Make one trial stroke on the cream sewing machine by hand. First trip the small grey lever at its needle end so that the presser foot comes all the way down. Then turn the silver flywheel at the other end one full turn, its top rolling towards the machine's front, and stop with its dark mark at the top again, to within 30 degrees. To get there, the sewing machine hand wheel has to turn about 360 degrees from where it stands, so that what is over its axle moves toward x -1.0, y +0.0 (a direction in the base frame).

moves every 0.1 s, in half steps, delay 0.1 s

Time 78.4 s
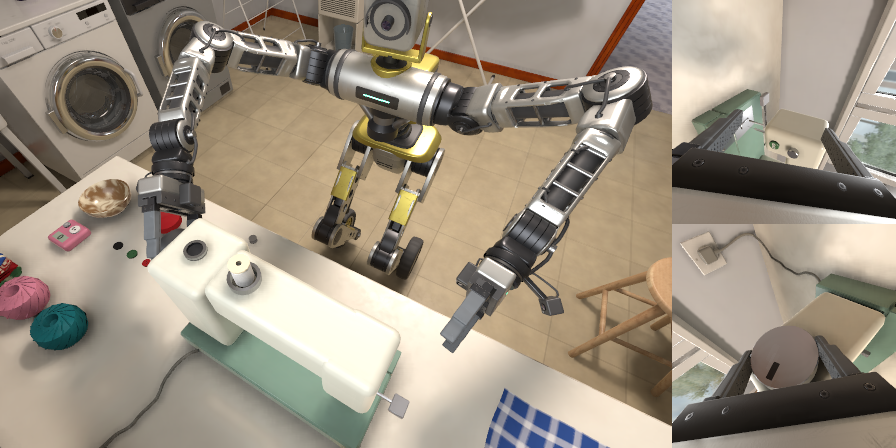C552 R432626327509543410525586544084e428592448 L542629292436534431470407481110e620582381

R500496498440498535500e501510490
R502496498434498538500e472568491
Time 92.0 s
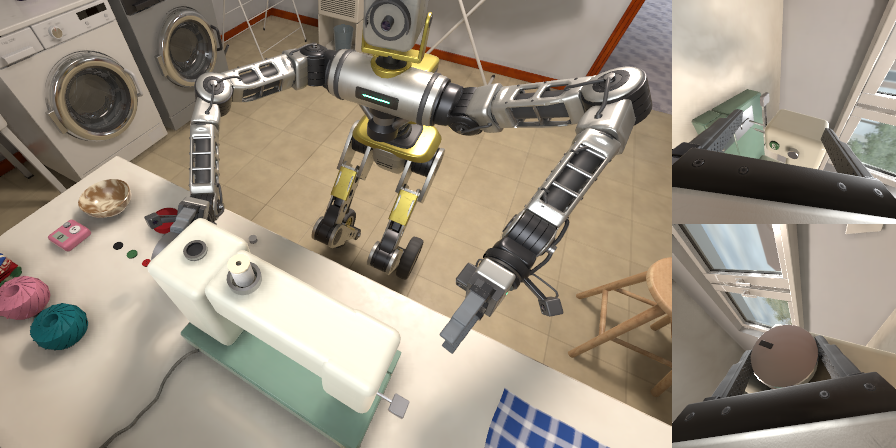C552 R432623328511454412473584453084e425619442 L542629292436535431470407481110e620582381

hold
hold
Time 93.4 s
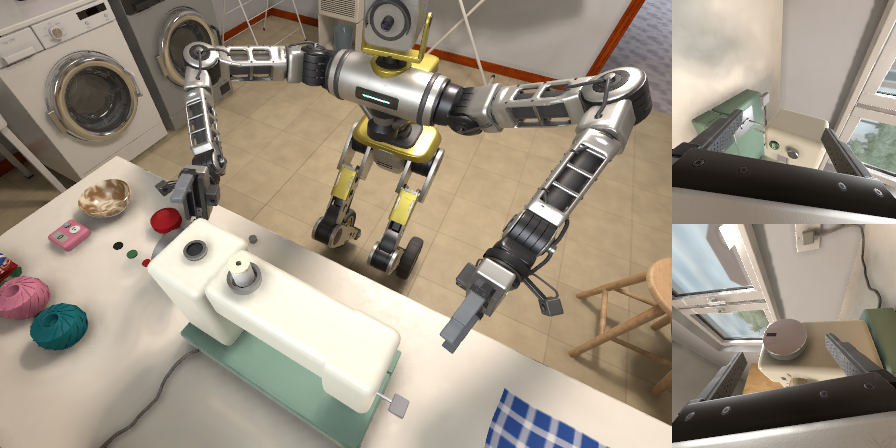C552 R429628347504481402489597481110e414612467 L542629292436535431470407481110e620582381

R500500504502500498500e500496504
Re500498502
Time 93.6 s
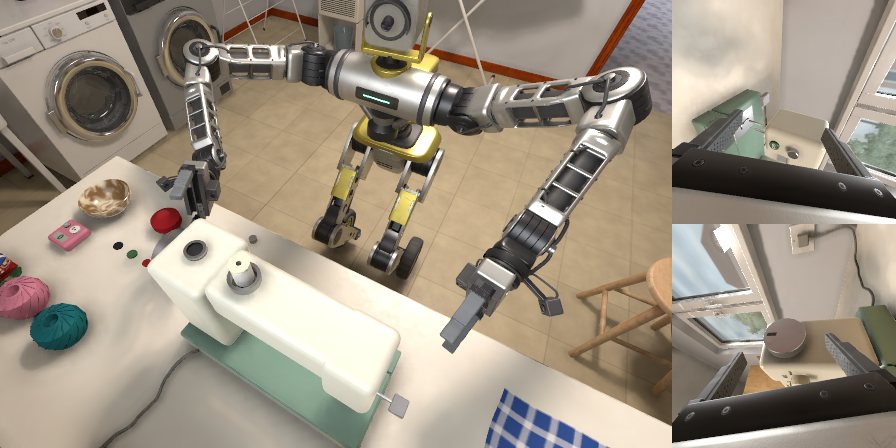C552 R428628348504483402490598483110e413612469 L542629292436535431470407481110e620582381

hold
R498500500
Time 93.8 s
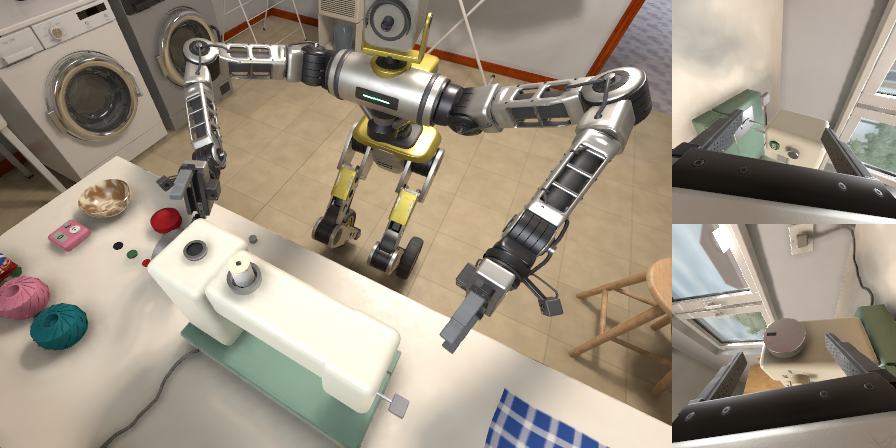C552 R428628348504484401491598483110e413611469 L542629292436535431470407481110e620582381

hold
hold
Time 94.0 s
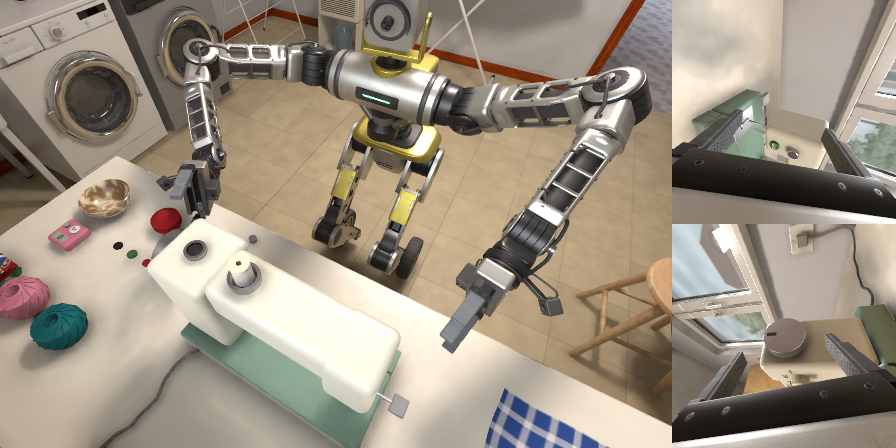C552 R428628348504484401491598483110e413611469 L542629292436535431470407481110e620582381

hold
hold
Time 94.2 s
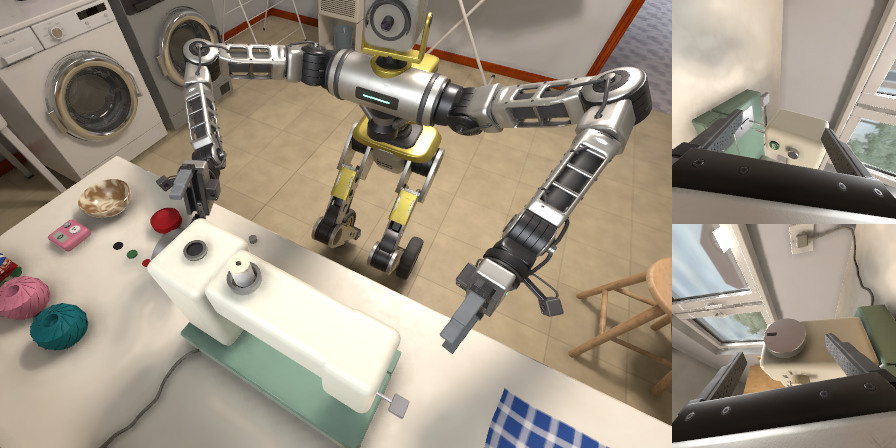C552 R428628348504483401491598483110e413611469 L542629292436535431470407481110e620582381

hold
hold
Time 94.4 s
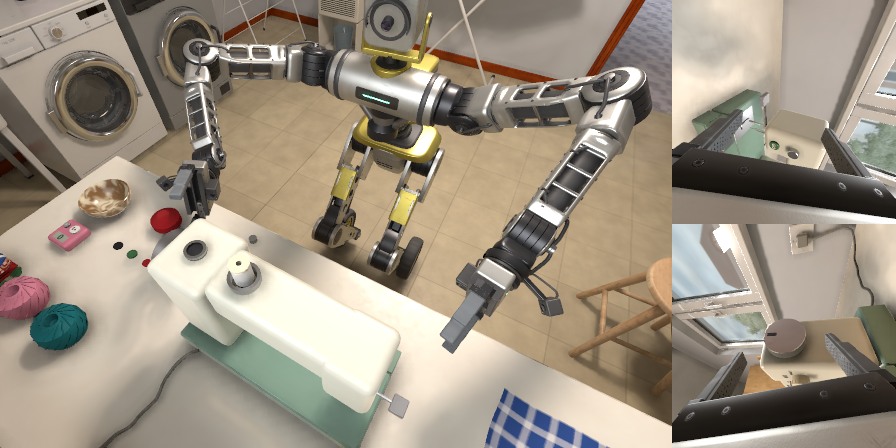C552 R428628348504483401491598483110e413611469 L542629292436535431470407481110e620582381

hold
hold
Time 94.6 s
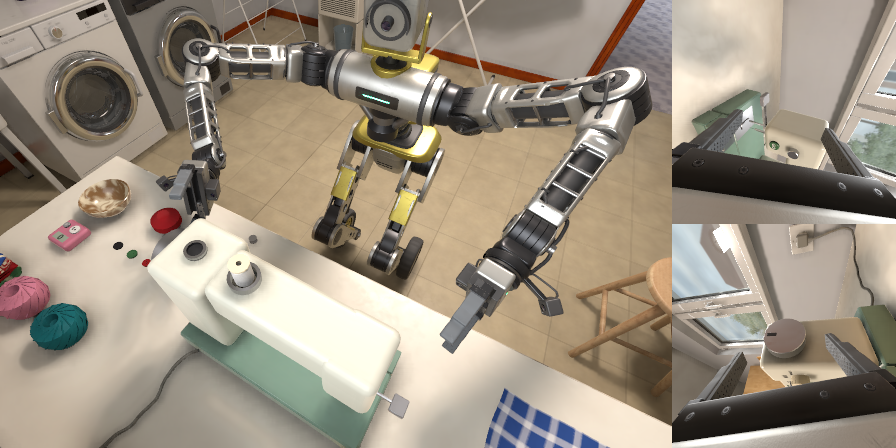C552 R428628348504483401491598483110e413611469 L542629292436535431470407481110e620582381

done
